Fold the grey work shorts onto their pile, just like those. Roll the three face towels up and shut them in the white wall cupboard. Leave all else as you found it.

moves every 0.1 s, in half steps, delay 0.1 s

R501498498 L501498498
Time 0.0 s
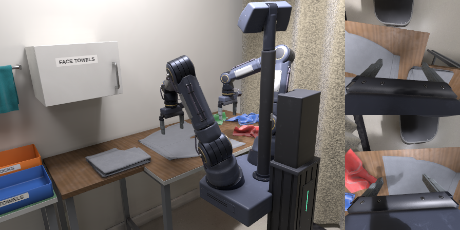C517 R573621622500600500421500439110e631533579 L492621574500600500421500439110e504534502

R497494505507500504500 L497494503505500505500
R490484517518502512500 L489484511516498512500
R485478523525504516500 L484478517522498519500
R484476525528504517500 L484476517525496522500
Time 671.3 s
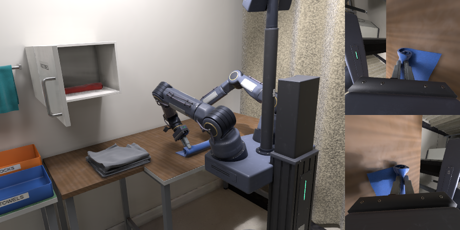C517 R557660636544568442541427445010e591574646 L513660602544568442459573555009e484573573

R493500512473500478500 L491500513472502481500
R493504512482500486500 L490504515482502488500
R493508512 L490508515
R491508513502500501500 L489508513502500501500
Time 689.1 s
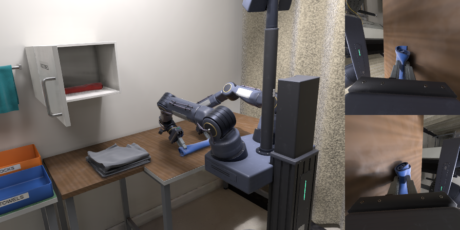C517 R552664643545563437537423449030e584587644 L507664610546564438462577551014e488585579

R501498498
hold
R503496497
R505492495
hold
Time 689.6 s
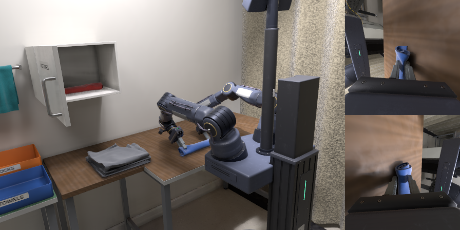C517 R553664643545564438537423449030e584586644 L507664610546564438462577551014e488585579

R503496495
hold
hold
R494494508507500504500
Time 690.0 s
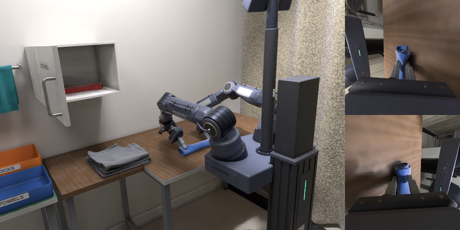C517 R553663642545564438537423449030e585586644 L507664610546564438462577551014e488585579

R485490521515500510500
R484484519521500515500
R489480511523500517500
R492474500526500518500
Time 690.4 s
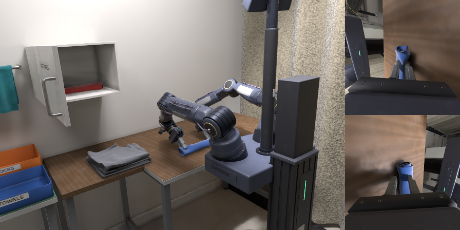C517 R550661645540573445543432441030e587577644 L507664610546564438462577551014e488585579

R489470491526500520500
R487472483526500520500
R487474481526500520538e530434490
R488482480526500520500e530442488
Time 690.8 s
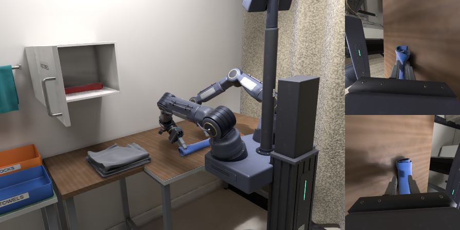C517 R548656644529587460551451430030e594561643 L507664610546564438462577551014e488585579

R491490482526500520500e525448485
R493498481528500519500e518450481
R493500481528500519500e515450479
R494500479528500519500e512454476
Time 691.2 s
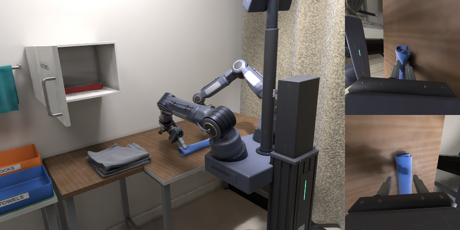C517 R546654640516596478557472422068e598550639 L507664610546564438462577551014e488585580

R496500478528500519500
R498502478528500519500
R500500477526500520500
R501500481519500516500
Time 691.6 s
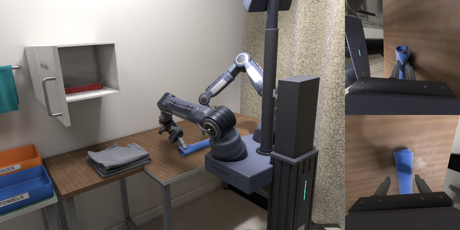C517 R545655636503600497559496419068e599540632 L507664610546564438462577551014e488585579

hold
R501500498502500501500
hold
hold
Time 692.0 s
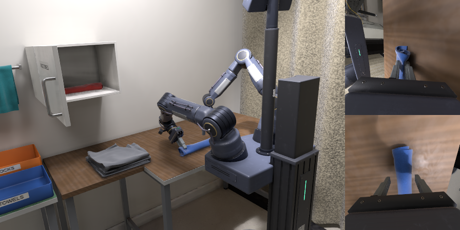C517 R545655634497600503559504419068e599538630 L507664610546564438462577551014e489585580

R501512496499502498500
R500528494
R498538494
R499536496
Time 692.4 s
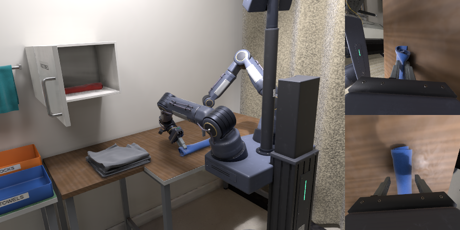C517 R545659633498600503558504419068e596541631 L507664610546564438462577551014e489585580

R501536498
R502534499500500500497
R502522499
R502506499
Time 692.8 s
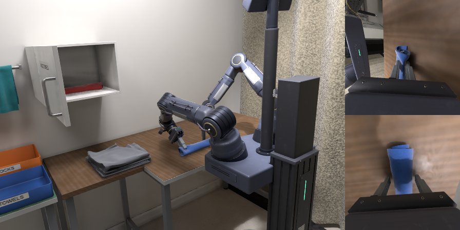C517 R544666633498600503558503419068e592545632 L507664610546564438462577551014e488585579

hold
R501496498500500500497
R501496498
R501496498500500500497
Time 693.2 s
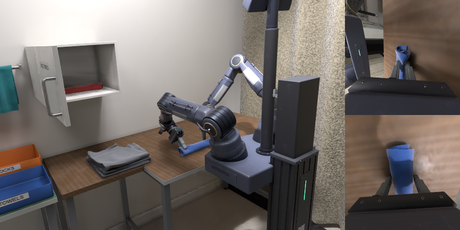C517 R545666633498600503558503419062e592545632 L507664610546564438462577551014e488585579

R502496499
R502496499500500500497
R502496499
R501496498500500500497
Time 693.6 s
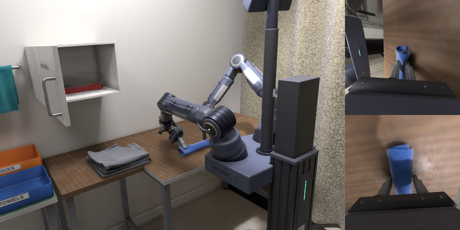C517 R545666633498600503558503419056e593544632 L507664610546564438462577551014e488585579

hold
R499498498500500500497
hold
R502498499500500500497
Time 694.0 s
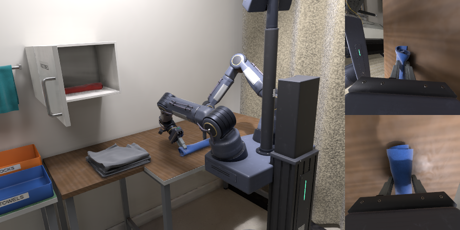C517 R545666633499600503558503419050e593544632 L507664610546564438462577551014e489585580

hold
R502498499500500500497
hold
R499500498500500500497
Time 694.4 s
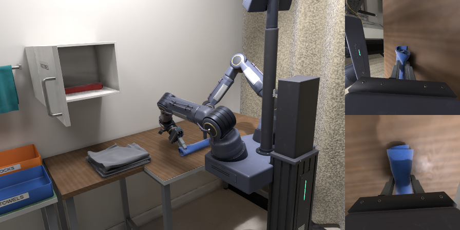C517 R545665633499600503558503419044e593544632 L507664610546564438462577551014e488585579

hold
R501498498500500500497
R502498499
R502498499501500502497
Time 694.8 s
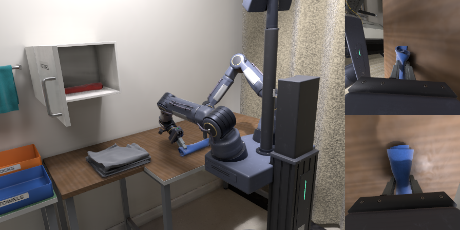C517 R545665633499600503558503419038e593544632 L507664610546564438462577551014e489585580

hold
R501500498500500500497
hold
R499498498500500500497
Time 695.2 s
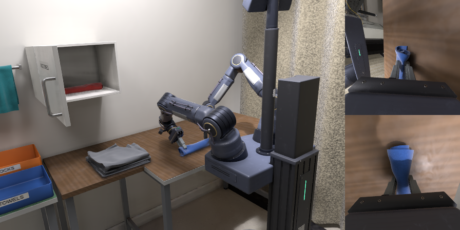C517 R545666633498600502558503419032e593544632 L507664610546564438462577551014e489585580

R500498500
R502498499500500500497
hold
R501500498500500500497
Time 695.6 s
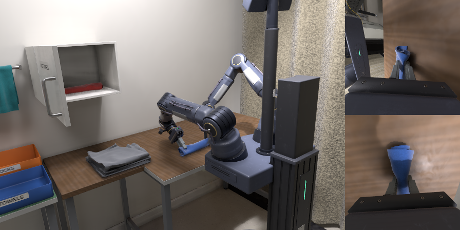C517 R545665633498600502558503419027e593544632 L507664610546564438462577551014e489585580

hold
R500500500500500500497
hold
R502500499502500499497
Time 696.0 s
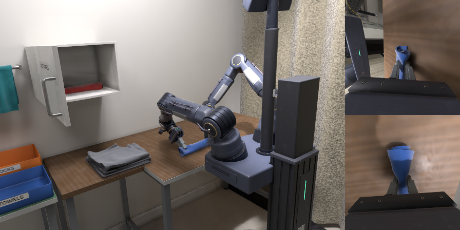C517 R545665633498600502558503419023e593544632 L507664610546564438462577551014e489585580

R501500498
R501500498500500500497
hold
hold
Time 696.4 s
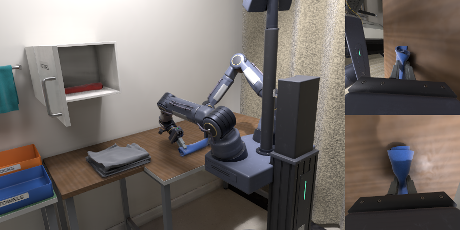C517 R545665633499600502558503419020e593544632 L507664610546564438462577551014e489585580

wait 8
L499500498500500500517
hold
hold
hold
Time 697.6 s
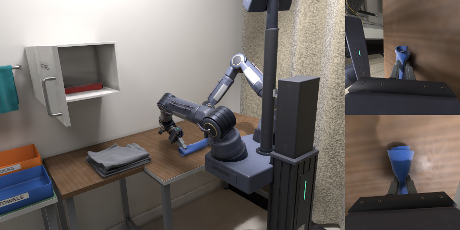C517 R545665633499600502558503419020e593544632 L507664610546564438462577551024e488585580

L502498499
hold
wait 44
L501496498
L503494495
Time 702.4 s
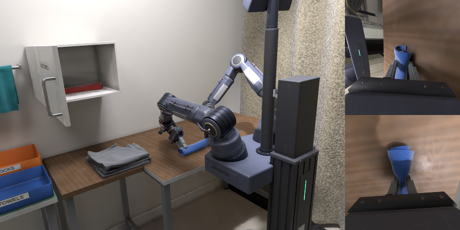C517 R545665633499600502558503419020e593544632 L507664610546564438462577551031e489585580

L505494495
L503496495
hold
hold
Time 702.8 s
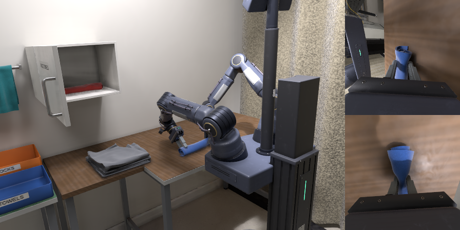C517 R545665633499600502558503419020e593544632 L508663609546564438462577551031e488584579

L497496505503500503500
L488490518511500509500
L485484523519500516500
L490480517523500517500
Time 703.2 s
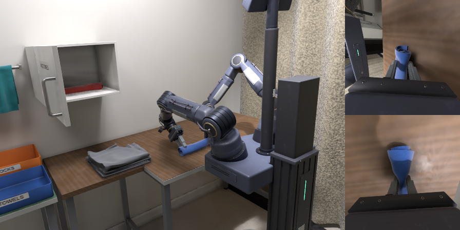C517 R545665633499600502558503419020e593544632 L506662612542570443458571556031e488580578

L501476510526500518500
L510472506526500520500
L518470505528500519500
L522472504528500519500e499432467
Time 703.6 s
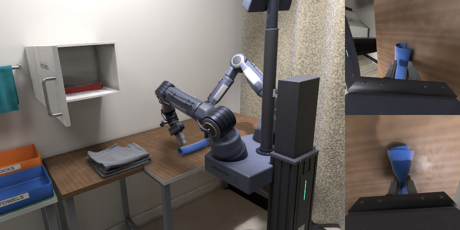C517 R545665633499600502558503419020e593544632 L507657614531585457449553568031e487565573

L520480505526500518538
L519490503526500518500
L519498501528500519500
L518500499528500519500
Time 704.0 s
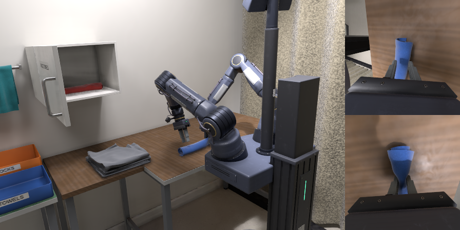C517 R545665633499600502558503419020e593544632 L511654615519595474444532576046e489553567

L518500499526500520500
L518500497526500520500
L519502495526500520500
L521502494528500519500
